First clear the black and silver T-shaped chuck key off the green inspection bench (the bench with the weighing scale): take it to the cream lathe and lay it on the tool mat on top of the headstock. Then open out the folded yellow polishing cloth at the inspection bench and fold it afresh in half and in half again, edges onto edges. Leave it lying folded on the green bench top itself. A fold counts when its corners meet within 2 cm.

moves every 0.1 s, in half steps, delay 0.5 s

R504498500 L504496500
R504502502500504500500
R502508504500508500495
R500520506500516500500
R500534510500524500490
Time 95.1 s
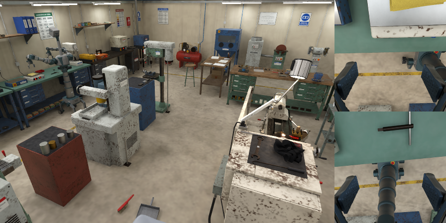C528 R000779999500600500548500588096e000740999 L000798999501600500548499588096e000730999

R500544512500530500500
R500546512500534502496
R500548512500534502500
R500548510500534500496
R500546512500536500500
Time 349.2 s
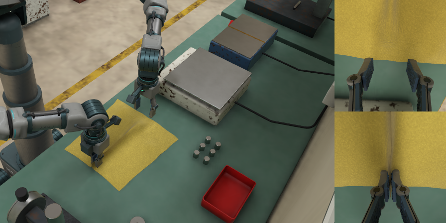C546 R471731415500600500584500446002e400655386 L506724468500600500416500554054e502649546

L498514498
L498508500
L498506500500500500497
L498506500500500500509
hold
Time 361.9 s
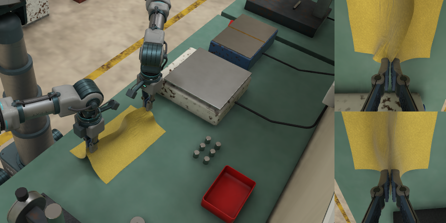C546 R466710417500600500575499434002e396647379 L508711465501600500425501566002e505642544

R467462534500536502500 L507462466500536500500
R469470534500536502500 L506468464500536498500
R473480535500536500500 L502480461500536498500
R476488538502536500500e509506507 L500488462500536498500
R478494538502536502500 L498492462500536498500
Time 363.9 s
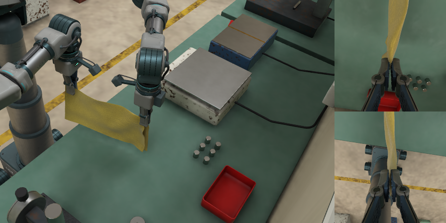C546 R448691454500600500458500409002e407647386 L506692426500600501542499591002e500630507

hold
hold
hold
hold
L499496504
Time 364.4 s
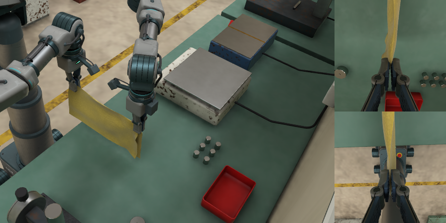C546 R449692458500600500444500417002e410648390 L502694422501600500556500583002e497631502

hold
hold
hold
hold
hold
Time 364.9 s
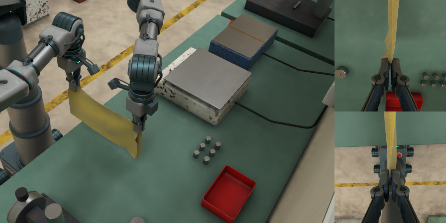C546 R449693458500600500444500417002e410648390 L502694421500600500556500583002e497631502

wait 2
R503508506 L502506510
R509520515 L507518519
R517534528500502500500 L518534534
R525546538 L528542546500502502500
R531550550 L534546555
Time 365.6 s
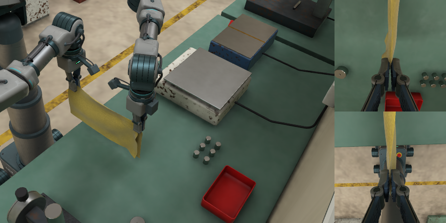C546 R449692458500600500444500417002e410648390 L502693422500600500556500583002e497631502

R534546557 L539544560
R537546561 L539544562
R537546561 L539544562
R536548557 L539546560
R536548555e524514559 L536548557500500498500e506514537
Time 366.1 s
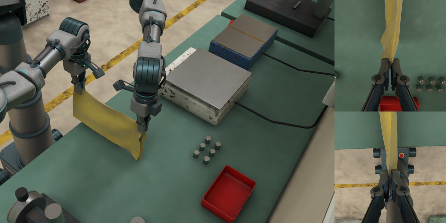C546 R453701464499600500443499418002e414653398 L507702429500600500557500582002e500636510

R533550553e522512561 L534548555
R533548551 L533546553
R528540546 L530540546
R523532539 L522532537
R514520526 L514520526
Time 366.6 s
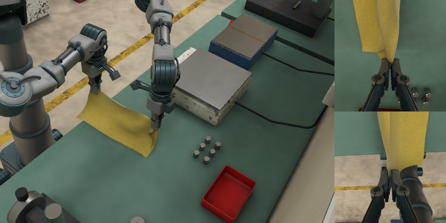C546 R464715480499600499443499418002e422659415 L518715446499600500557500582002e503641523

R509510515502500498510 L507510515500500500510
R503504508502500498507 L503502508500500500507
R501500506500500498527 L503496506500500500529
R504496510500500500500 L504494512
R509492515500500500535 L507492515502500498537
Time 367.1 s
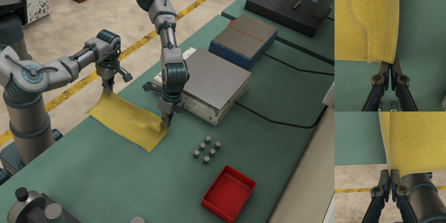C546 R472727492499600499443499418002e425662430 L527727458500600500557500582002e503645530

R509480517 L507480517
R506466513500500500507 L506466513500500500514
R501450508 L503448508
R498440502 L498440502
R498448498e513476492 L496446499
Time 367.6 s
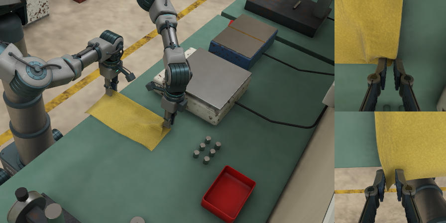C546 R474728495500600500444500417032e426662433 L529728461500600500556500583026e503645532

R498464498 L496464501
R498482498 L498480500
hold
hold
L496498499
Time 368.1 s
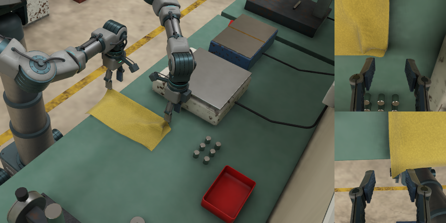C546 R476717498500600500444500417049e429657433 L530717463500600500556500583049e505639537

hold
L495498497
L495498497
hold
L496496499
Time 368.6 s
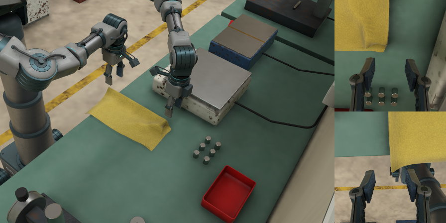C546 R476714498500600500444500417049e430656433 L530714463500600500556500583049e506639537

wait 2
L491496493
L482496487
L470498477
L462500468
L457500463e495502468
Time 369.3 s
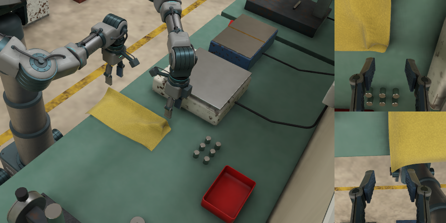C546 R476714498500600500444500417049e430656433 L530714463500600500556500583049e506639537

L460500464
L469498473
L477498484
L487498492
hold
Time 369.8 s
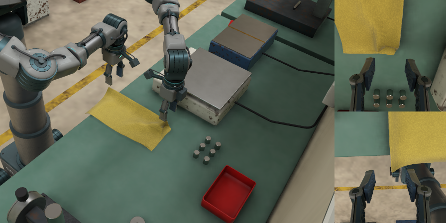C546 R476714498500600500444500417049e430656433 L524715457500600500557500582049e505640532

hold
hold
hold
hold
L498494500
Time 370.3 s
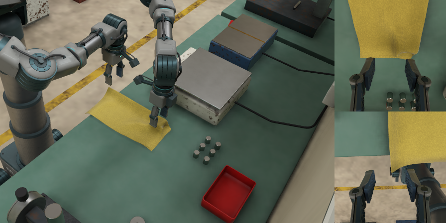C546 R476714498500600500444500417049e430656433 L518715452500600500557500583049e504640528

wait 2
L498496500
hold
L498498500500500498494
L498506498
L495516497500500500478
L497528492
L499538492500498500489
L499536494
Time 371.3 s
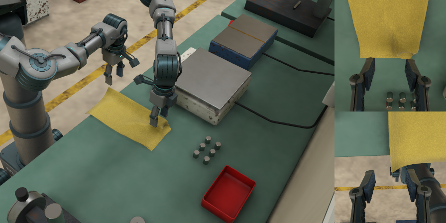C546 R476714498500600500444500417049e430656433 L518715452500600500557500583049e504640529

L501528496500500498504
L504520499
R496496501 L502516502500500500509
L502512502
L504512501500500498506
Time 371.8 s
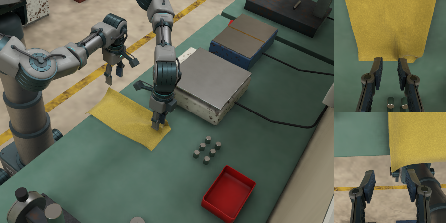C546 R476714498500600500444500417049e430656433 L518722451500600500556500583023e502644525

L505512503
L505510503500500500507
L505510505
L505508505500500500507
L505506505
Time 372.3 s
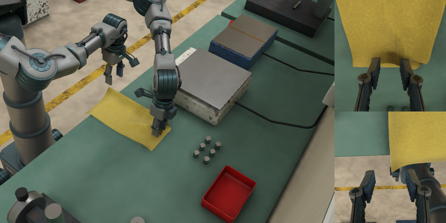C546 R476714498500600500444500417049e430656433 L520728451500600500556500583032e501646524

L503502504
L501500504
L501498504
L498494502
L496488501500500500503
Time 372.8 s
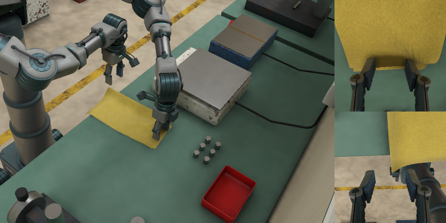C546 R476714498500600500444500417049e430656433 L522732452500600500556500583052e500648524

L496476499
L492464499
L488456500
L484450499e512476508
L484448499e512474508
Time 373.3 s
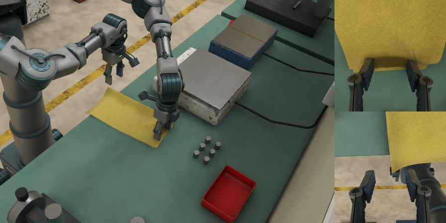C546 R476714498500600500444500417049e430656433 L523732453500600500556500583052e500648524

L481452497e509478507
L484462499500500500500
L490474500
L494486499
hold
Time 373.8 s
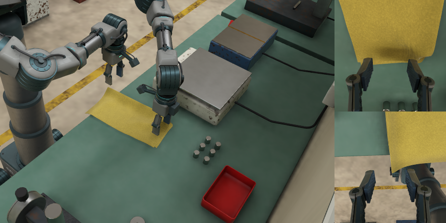C546 R476714498500600500444500417049e430656433 L520722452500600500556500583056e503643528

hold
hold
R496504487500498498504 L496502499500498500500
R493514473500496498512 L495510497500496500497
R492528451502492500500 L493520495500492500500
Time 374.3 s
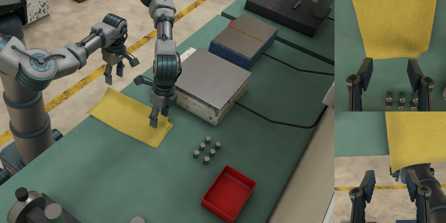C546 R476714498500600500444500417049e430656433 L518715452501600500556500583056e504640529

R489538433502490500511 L493526493500488500500
R487544425500490500500 L492530491502488500500
R489544433500490500500 L492530491500490500500
R492540455 L493526495500492500500
R494534475500496500500 L496522501
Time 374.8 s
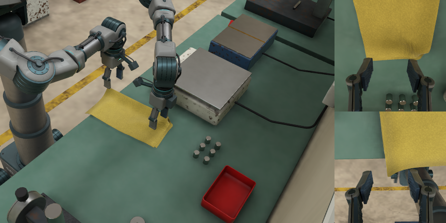C546 R475718492500600500446500416061e428658428 L518718452500600500553500585053e504642528

R496526490 L496520501500498498500
R498518498500500498503e501500504 L498520500
R498508502500500498503e503498504 L498522500
R498502500 L498522500500500500500
R496498501500500500497 L498518500
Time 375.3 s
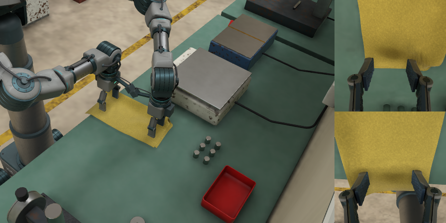C546 R473730477500600501452500412068e421662418 L517726450500600501546500589053e501646525

L498508498
R498498500500500500496 L496506501
hold
hold
hold
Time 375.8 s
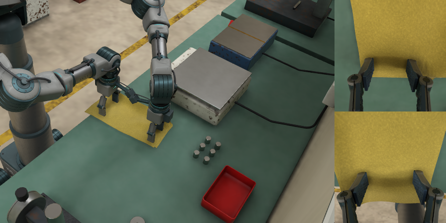C546 R473733477501600500453500412071e421662418 L517732450500600500546500589053e500649523

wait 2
L496504501500500500495
L496502501500500500492
L496500501
L498502500500500502495
hold
L496502503500500500497
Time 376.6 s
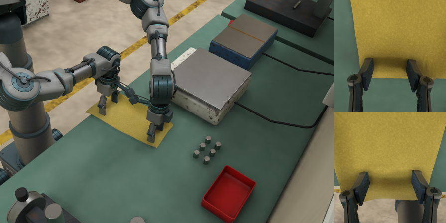C546 R473732477500600500453500412067e421662419 L517732450500600500546499589053e499649523

hold
L498502500500500500496
hold
L496502501500500500496
R498500498
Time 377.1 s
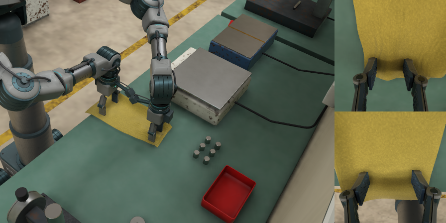C546 R473732477500600500453500412067e421662419 L517732450500600500546500589040e499649523

L498502500500500500494
L496502501
L496502501500502500494
hold
L498502500500500500490
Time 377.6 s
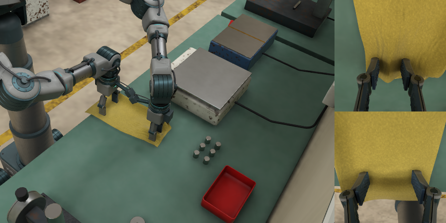C546 R473732477500600500453500412067e421662419 L517732450500600500545500589032e500649523

hold
L496502501500500500493
hold
hold
L498500500500500500495
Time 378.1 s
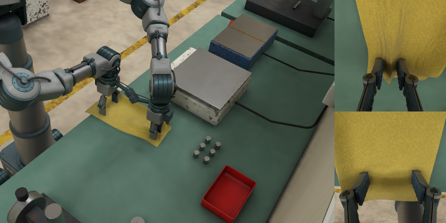C546 R473732477500600500453500412067e421662419 L517732450500600500546500589021e500649523

L496502501
hold
hold
hold
L496496503
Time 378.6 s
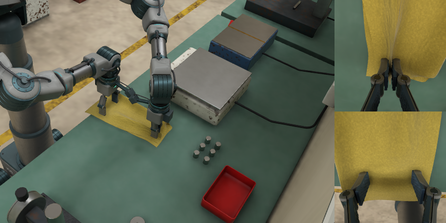C546 R473732477500600500453500412067e421662419 L517732450500600500546500589004e500649523

L494488503
L494476503
L495464505
L491458508
L488456512
L486456514
